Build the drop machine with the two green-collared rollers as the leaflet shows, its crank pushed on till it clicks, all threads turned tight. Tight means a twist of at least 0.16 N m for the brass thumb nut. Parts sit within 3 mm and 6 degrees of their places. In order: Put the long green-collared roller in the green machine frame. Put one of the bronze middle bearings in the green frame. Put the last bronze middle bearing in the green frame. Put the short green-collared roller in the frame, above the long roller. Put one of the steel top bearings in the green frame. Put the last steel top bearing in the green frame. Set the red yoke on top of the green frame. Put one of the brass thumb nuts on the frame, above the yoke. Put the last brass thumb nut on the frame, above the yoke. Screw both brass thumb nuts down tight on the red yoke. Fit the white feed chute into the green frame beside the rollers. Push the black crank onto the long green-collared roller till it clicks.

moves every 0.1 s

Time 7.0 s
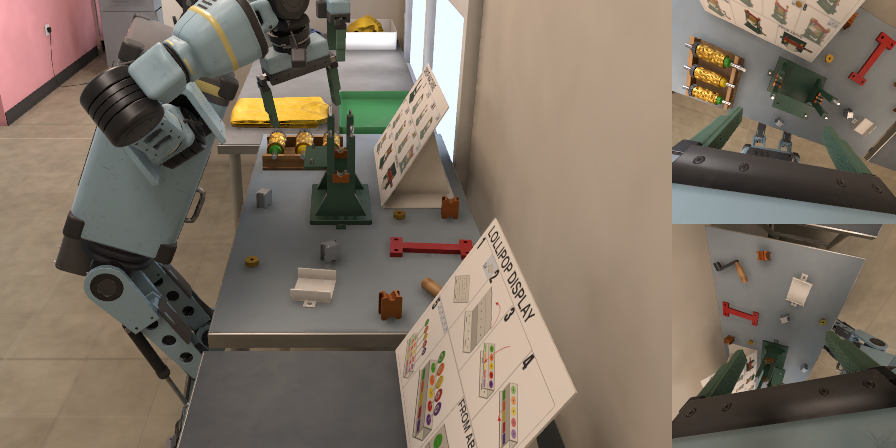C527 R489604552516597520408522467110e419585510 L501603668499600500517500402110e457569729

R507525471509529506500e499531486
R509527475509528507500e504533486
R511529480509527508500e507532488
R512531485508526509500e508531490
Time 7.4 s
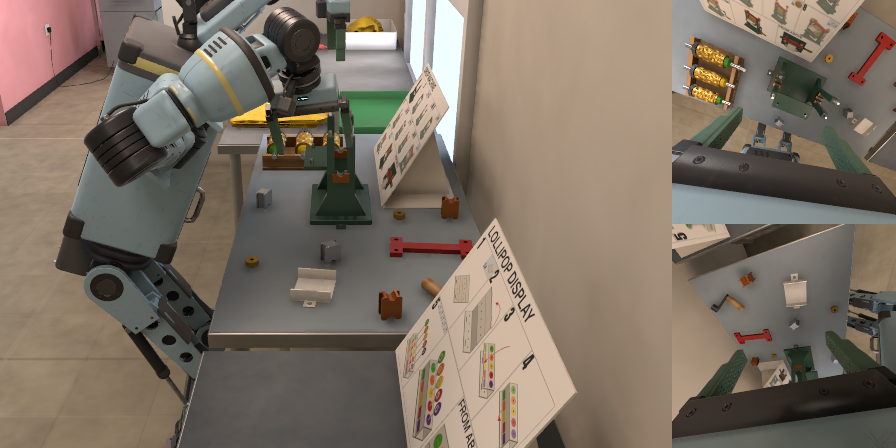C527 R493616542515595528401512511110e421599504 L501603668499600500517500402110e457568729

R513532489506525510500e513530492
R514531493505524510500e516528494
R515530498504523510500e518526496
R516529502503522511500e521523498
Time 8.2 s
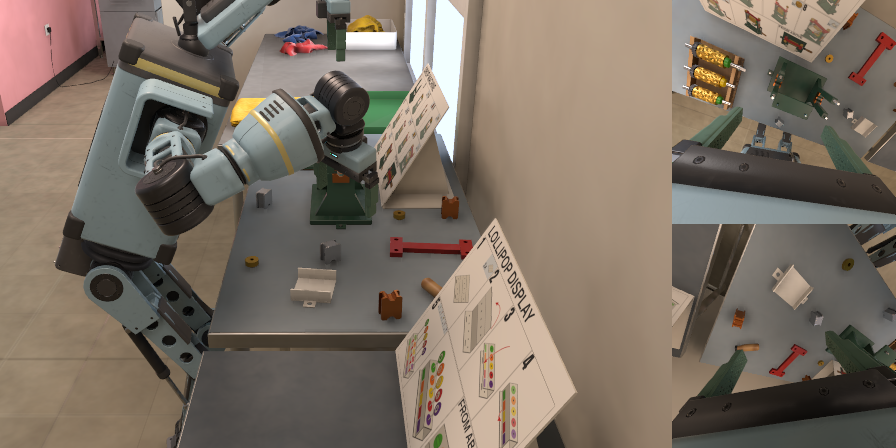C527 R507641544504596528430482570110e438619502 L501604668499600500517500402110e457569729

R516518511496517508500e524509505
R516516512495515507500e525507505
R515513512494514506500e522502506 Le500499501
R514511511494514505500e520499506
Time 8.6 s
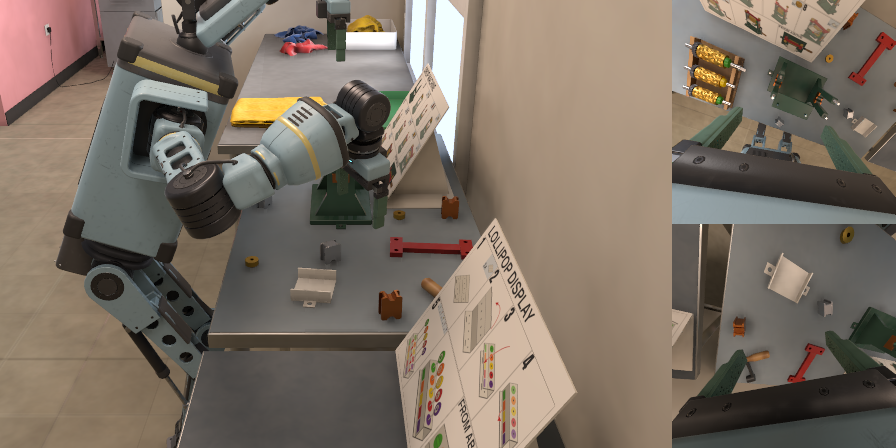C527 R513648549500598521450482585110e448622505 L501604668499600500517500402110e457568729

R513508510493514503500e520498506
R512507509493512503500e518498506
R510505508493511502500e516496506
R509503507494510501500e514494506
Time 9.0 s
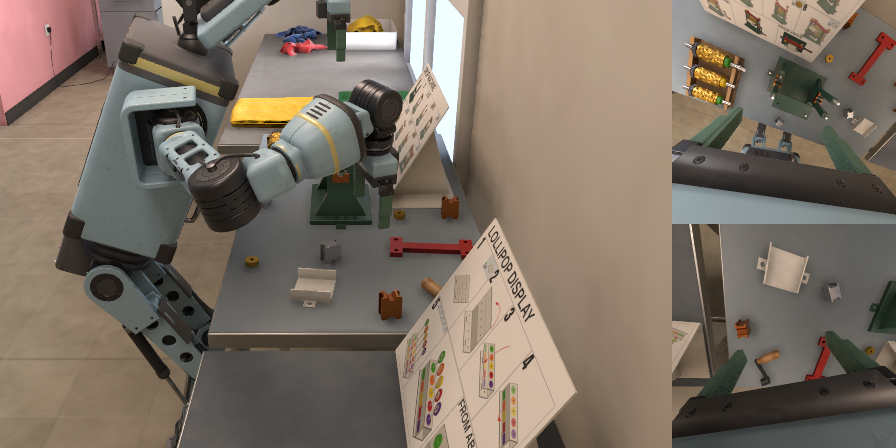C527 R518651553499599510467490594110e456621508 L501603668499600500517500402110e457569729

R508503506494509501500e511494505
R507502504495508500500e510495505
R506501503495507500500e508496504
R505501503496505500500e508496504
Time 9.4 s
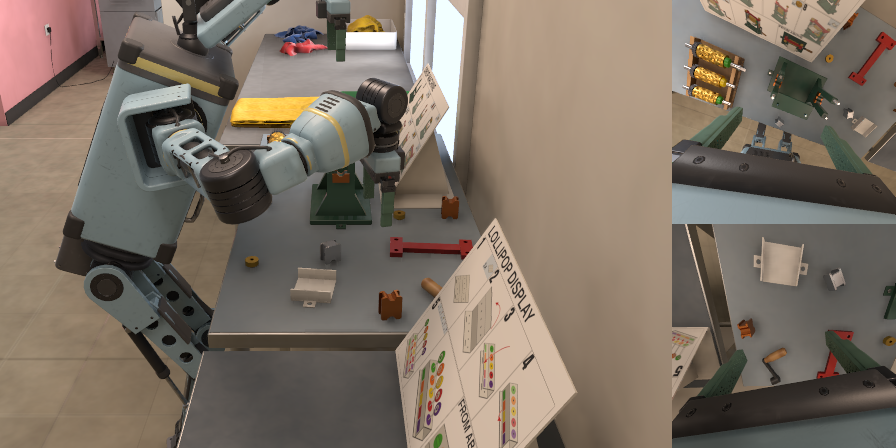C527 R521652555499600503479497598110e461619511 L501604668499600500517500402110e457568729

R504500502497504499500e505497503
R502500501498503499500e502498501
hold
R500501500
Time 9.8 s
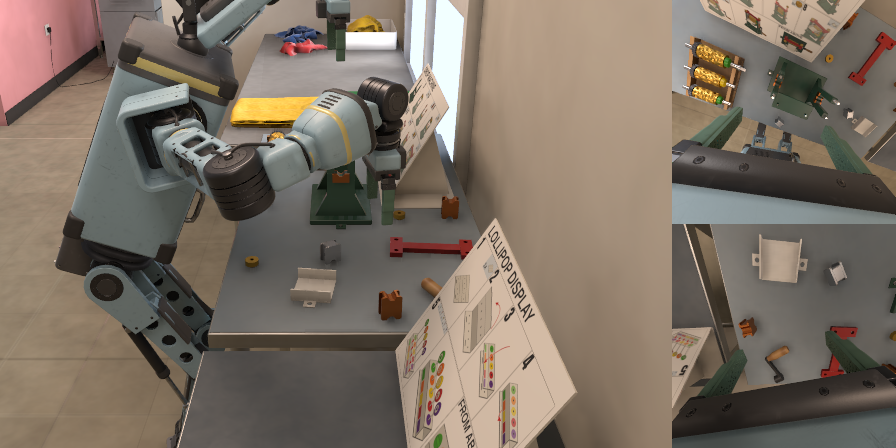C527 R522651556500600500482500598110e462618512 L501603668499600500517500402110e457568729

hold
hold
R500501499500500500460 L500501501500499500460
R501507491500500500460 L501507507500497501460
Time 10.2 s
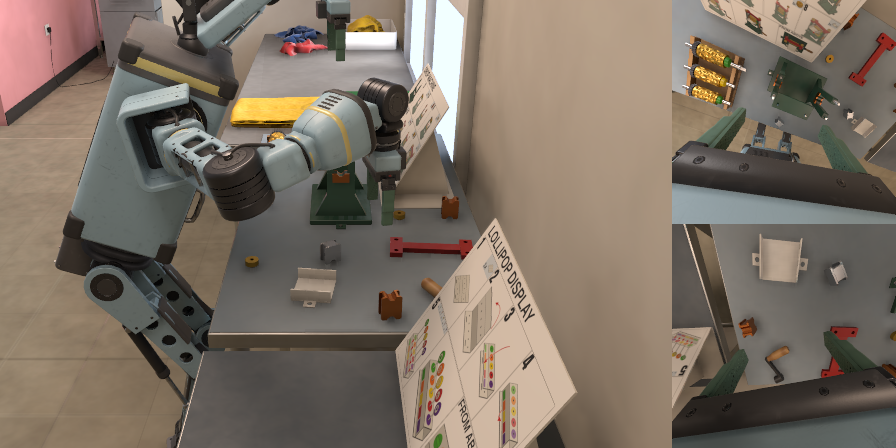C527 R522652555500600500482500598099e462618511 L501604669499600500518500402094e457569729

R503515482500500501460 L501515515500494503464
R506524472500500501460 L502525525501488505500
R508531464500500500465 L503532533501483506500
R507534460 L503536536502480507500e498514527
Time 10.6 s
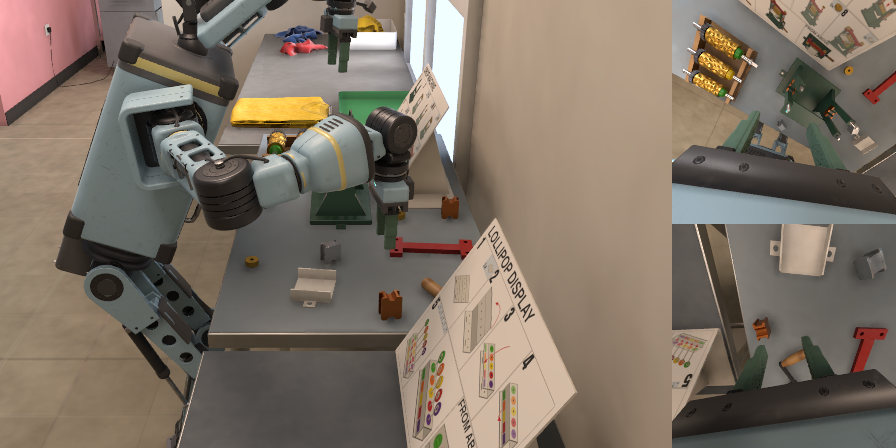C527 R525664542499600500482500598043e457621509 L502616681492600500538503408065e458573738

R506533463 L502536536502479508500e498513524
R504527473 L502535536503478508500
R503518485 L503535536504477508500
R501510494 L503537536505477509500
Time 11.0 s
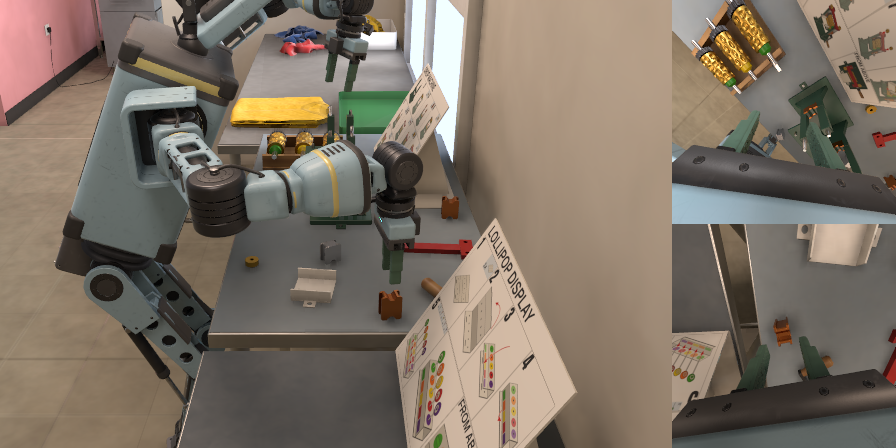C527 R527674531499600500482500598042e454623507 L502632696479598500566514426065e457580748

L503536536506477509500
L502535536507477509500e500514513
L502535536507478508500e500512511
L503535536508479508500
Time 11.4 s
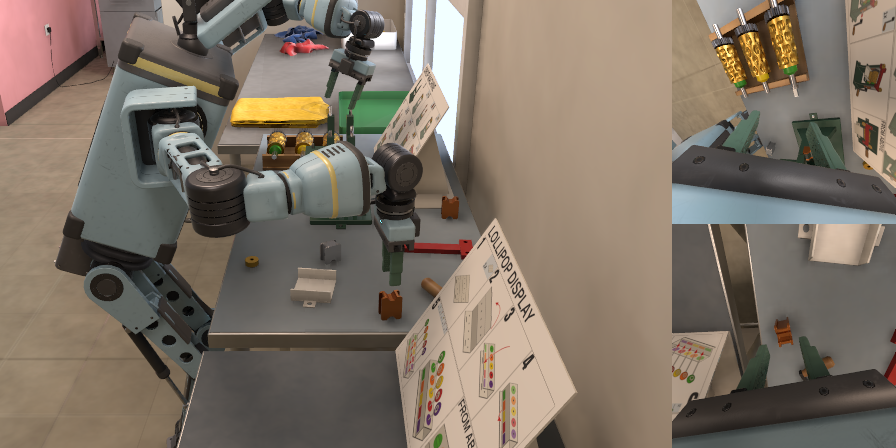C527 R527674531500600500482500598042e454623507 L503648712466594500584531455065e457587754

L503536536508480508500
L503536536509481507500
L503535535509482507500
L503535534508484506500
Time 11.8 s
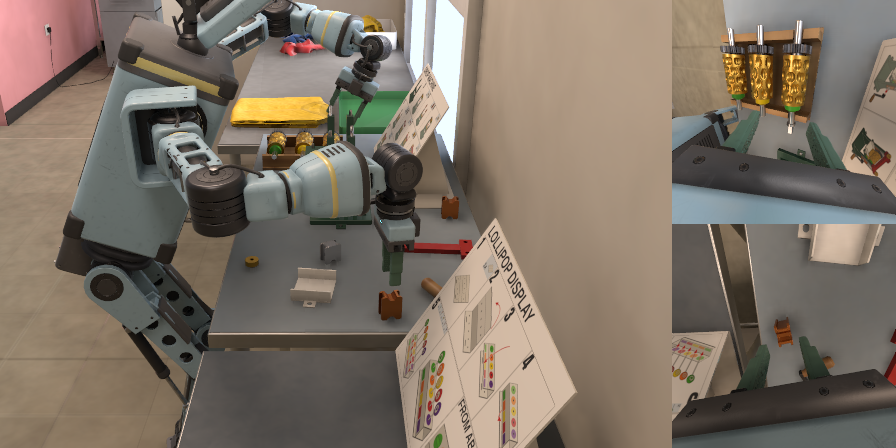C527 R527674531500600500482500598042e454623507 L503664728454589500588545485065e459595758

L503534532507486505500e506517502
L502526523506490504500
L501518513504495502500
L501509505
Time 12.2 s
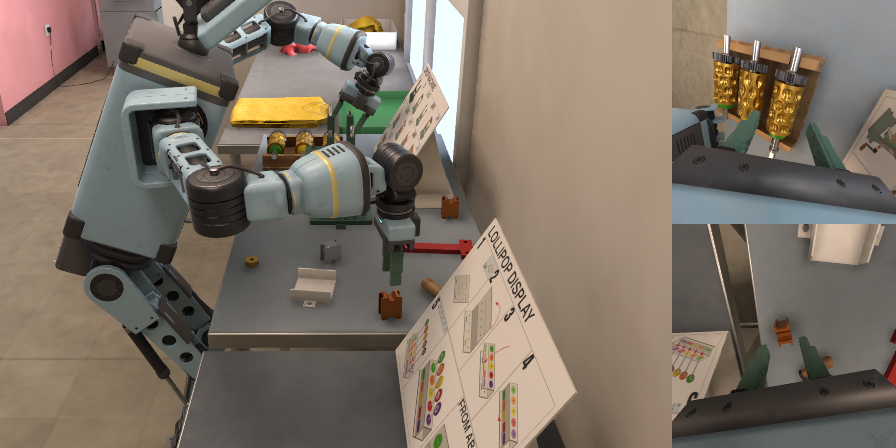C527 R527674531500600500482500598042e454623507 L504674737450586500586550500065e461602759

L500503502
L500500500500500500500
hold
R501501500 L499501500
R500507500500501500500 L495506500
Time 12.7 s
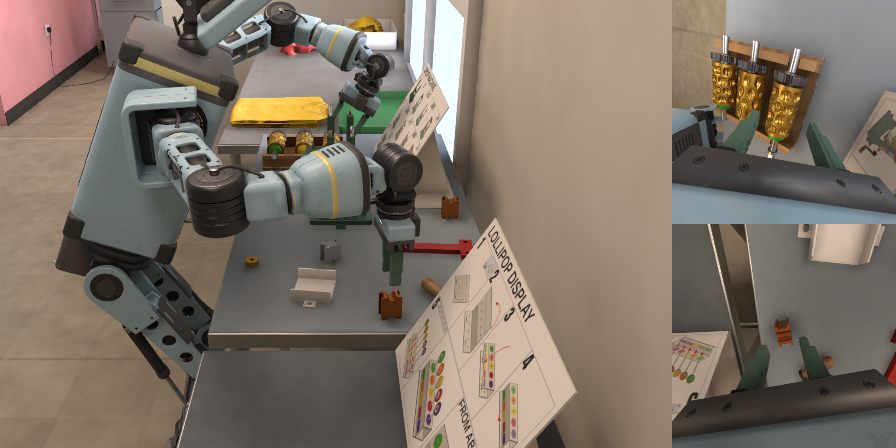C527 R527674531500600500482500598042e454624507 L504674737450586500586550500065e461602759

R499515500 L491513500
R499523500500501500500 L487520500e495511512
R500526501501501500500e501502500 L485524500e493515514
R500522500 L487520500
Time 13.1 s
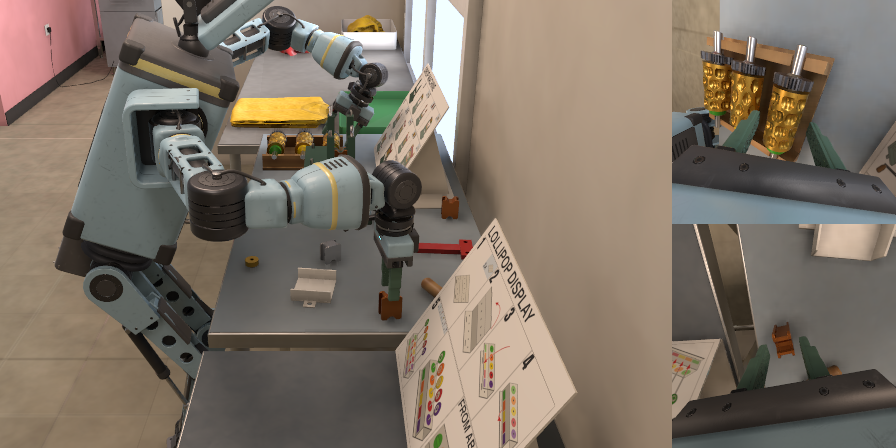C527 R526684531499600500483500599042e454625507 L498683737450586500586550500065e459607763

R501514500500500500474 L492513500500499500475
R499510500 L495509500
R500504500 L499504500
hold
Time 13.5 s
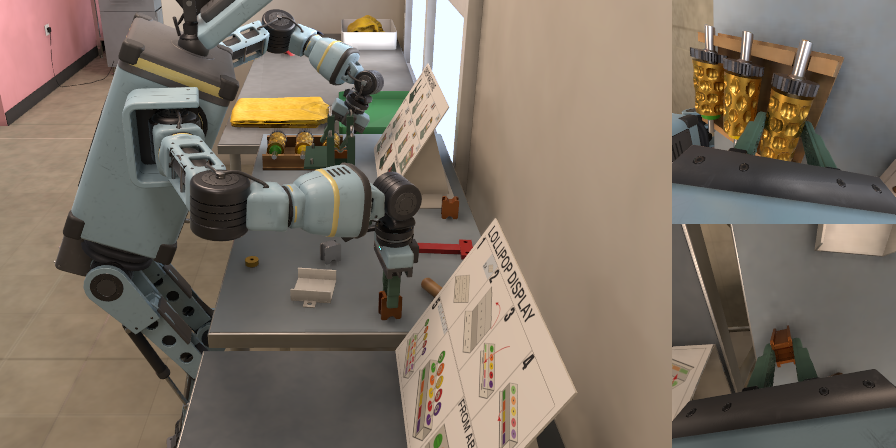C527 R527688531499600500483499599025e454625507 L496686737450586500586550501049e458608764

hold
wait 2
L499490500
L499479500
L499463496
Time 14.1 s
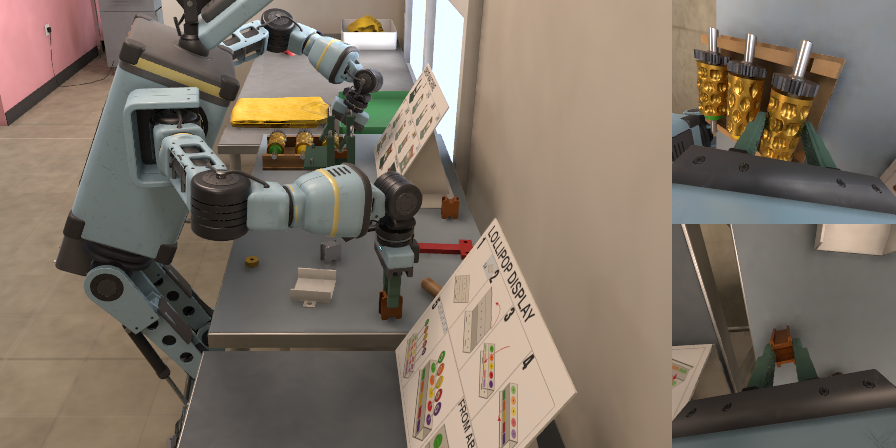C527 R527688532499600500483500599025e454625507 L496684738450586500586550501049e457607765

L499452489
L502444482500501500500e497473492
L504444477e501474487
L507448472500500499500e504477484
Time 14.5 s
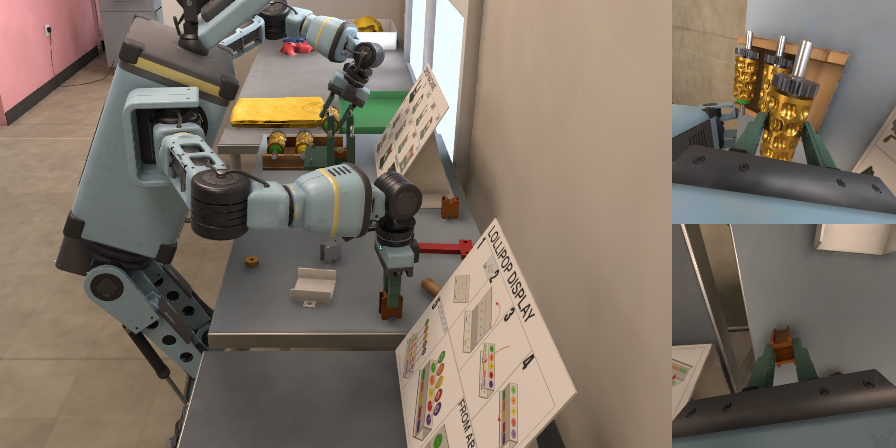C527 R527688532499600500483499599025e454625507 L496663731450587500587550500049e455597763

L508454470500500498500e505479482
L510454468500500497500e507480479
L510457466500500498500e508482476
L511460463500500497500e508481473
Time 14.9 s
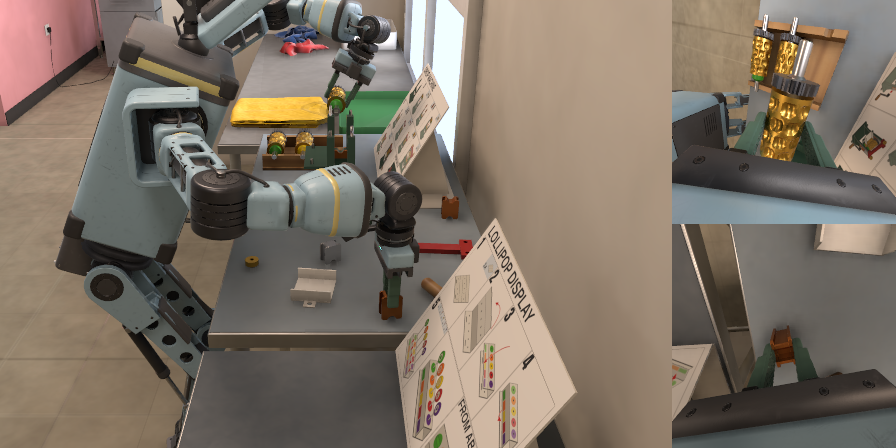C527 R527688532499600500483499599025e454625507 L501645717454589500589546500049e458589754

L511462461500500497500e509482470
L509465458500500497500e509484468
L507470455500500497500e508486467
L506475452499500496500e507488467
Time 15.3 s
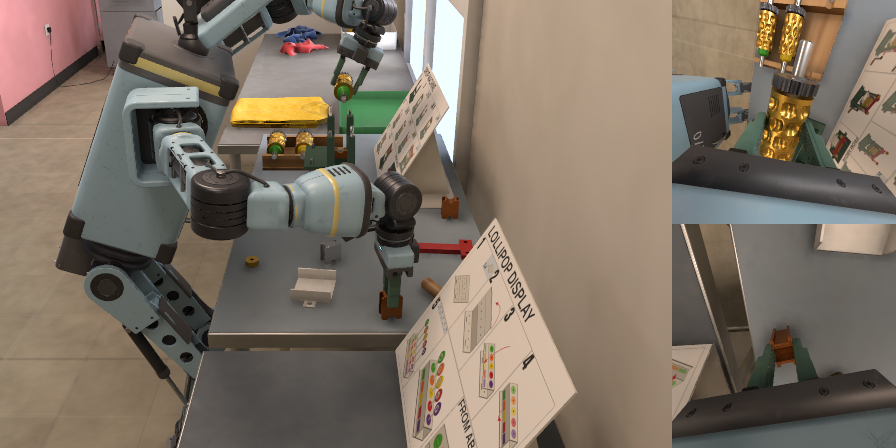C527 R527688532499600501483499599025e454625507 L505632699459591500591541500049e463582741

L504479450499499496500e507489466
L501486449500500497500e507493465
L499491449500500497500e506494465
L496497449500500497500e505496466
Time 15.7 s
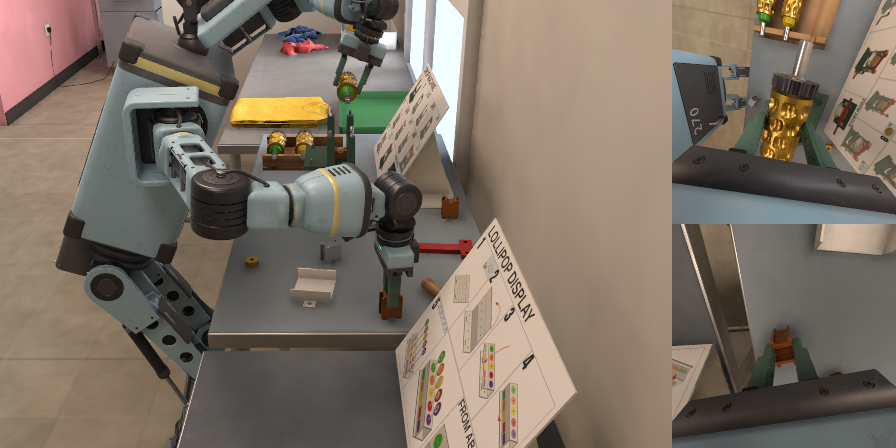C527 R527688532499600501483499599025e454625507 L507627677464593500593536501049e466579726

L494500450500500497500e504498468
L492505455500500498500e503500471
L492508463500500498500e503502477
L495509478e503503486
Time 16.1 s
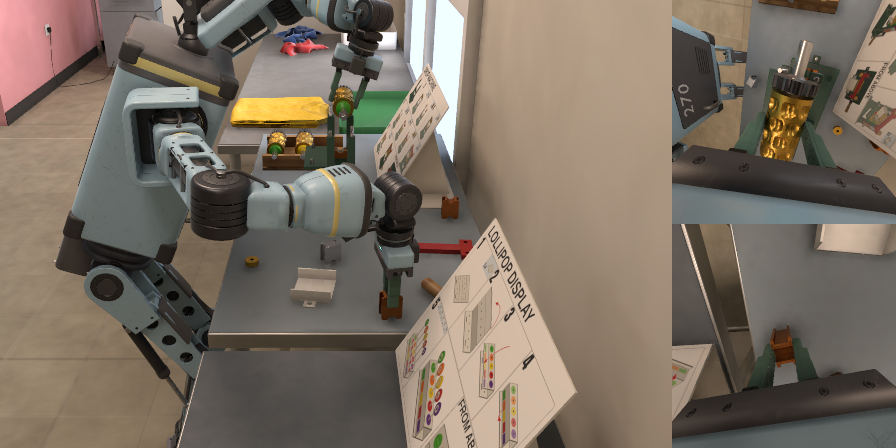C527 R527688532499600501483499599025e454625507 L504631657469595500595531501049e469579714

L498506491e502502493
L500502499e500501499
hold
hold
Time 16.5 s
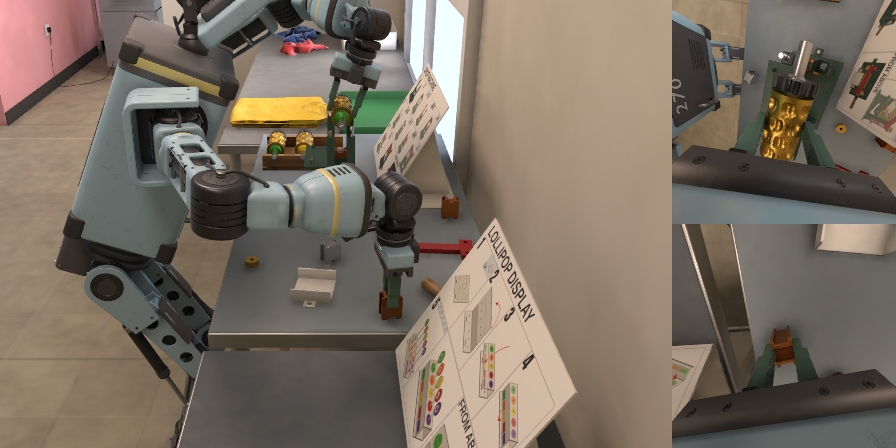C527 R527688531499600500483499599025e454625507 L504635654469595500595531501049e469580712

L500494500
L500496500500500501500
L500501500500500504500
L499508501500500508500
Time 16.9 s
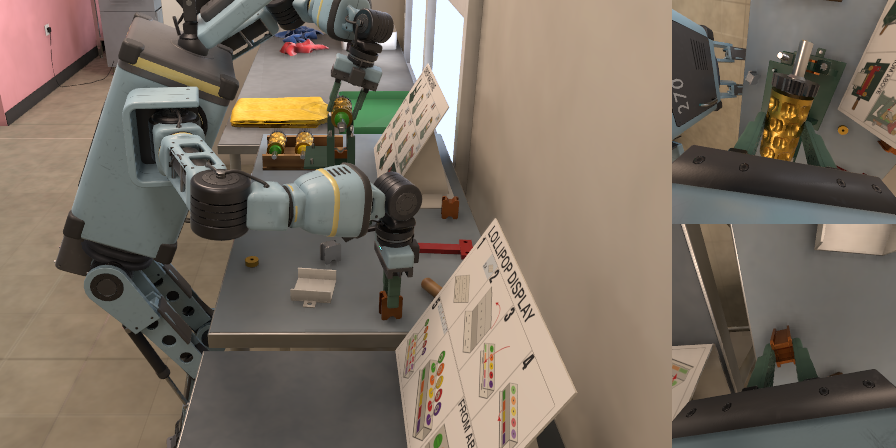C527 R527688531499600500484499599025e454625507 L504636654465594500594535501049e470581712

L499516501500500511500
L499521501500500512500
L499523500501500510500e509521493
L499524500501500508500e507519495
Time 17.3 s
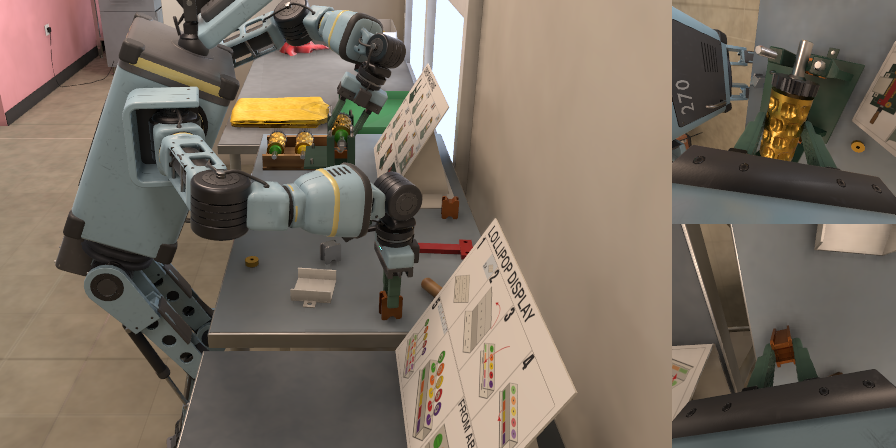C527 R527688531499600501483499599025e454625507 L503648655451587500587549501049e475591710

L499526500e507518498
L500526500e504513500
L500523500500500501500e504512499
L500516500e502508500
